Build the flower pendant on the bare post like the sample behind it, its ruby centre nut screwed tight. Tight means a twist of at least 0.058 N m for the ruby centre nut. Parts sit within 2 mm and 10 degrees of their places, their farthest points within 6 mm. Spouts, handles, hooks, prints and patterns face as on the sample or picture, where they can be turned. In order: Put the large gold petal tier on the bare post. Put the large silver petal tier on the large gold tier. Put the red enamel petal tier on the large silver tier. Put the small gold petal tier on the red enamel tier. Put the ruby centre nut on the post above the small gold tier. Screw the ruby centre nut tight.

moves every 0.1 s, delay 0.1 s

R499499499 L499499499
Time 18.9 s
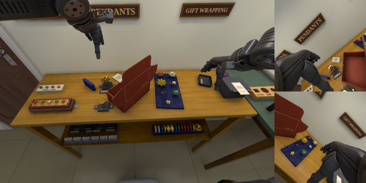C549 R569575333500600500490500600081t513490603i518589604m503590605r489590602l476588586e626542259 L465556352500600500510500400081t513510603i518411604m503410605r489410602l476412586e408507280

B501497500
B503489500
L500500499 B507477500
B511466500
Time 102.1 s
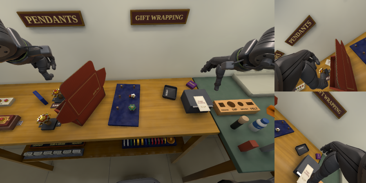C549 R569575333500600500490500600081t513490603i518589604m503590605r489590602l476588586e627542259 L430565329498600501523501403016t514481591i515441591m505464562r492466555l482466549e378526253

L567494525500510502500e545465548
L568498526500510502500e548474549
L568500526500511502500e550481547
L568503526500511502500e552487546
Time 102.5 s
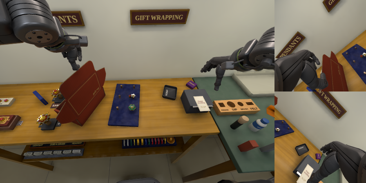C549 R569575333500600500490500600081t513490603i518589604m503590605r489590602l476588586e626542259 L451562338494600501513501401016t514481591i515441591m505464562r492466555l482466549e392512268

L568507526501511502500e553494544
L564517526501511501500e552502542
L559529525501510501500e549510540
L549543523500510501500e541521537
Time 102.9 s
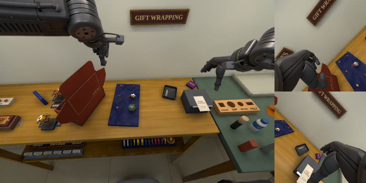C549 R569575333500600500490500600081t513490603i518589604m503590605r489590602l476588586e626542259 L472565346491600501501501400016t514481591i515441591m505464562r492466555l482466549e409509282

L537555519500510502500e531532535
L526564516500510501500e522538531
L516569512501509501500e517540527
L511572511501508501500e514541523
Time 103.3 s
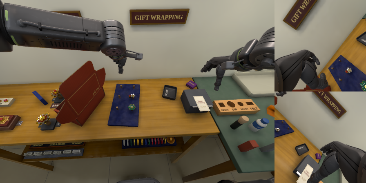C549 R568575333500600500490500600081t513490603i518589604m503590605r489590602l476588586e626542259 L485582353489599501490500401016t514481591i515441591m505464562r492466555l482466549e421516293

L508574509501508501500e515543521
L507572508500507501500e514543518
L506570508500506501500e515544516
L504563506500505501500e511546513
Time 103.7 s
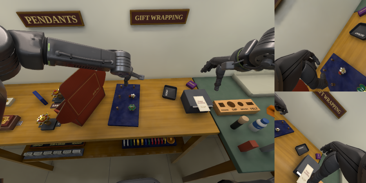C549 R568575333500600500490500600081t513490603i518589604m503590605r489590602l476588586e626542259 L488605357487599502482500402016t514481591i515441591m505464562r492466555l482466549e426529300

L503554504501504501500e507547510
L501543502501503500500e502540506
L500530501
L499518500
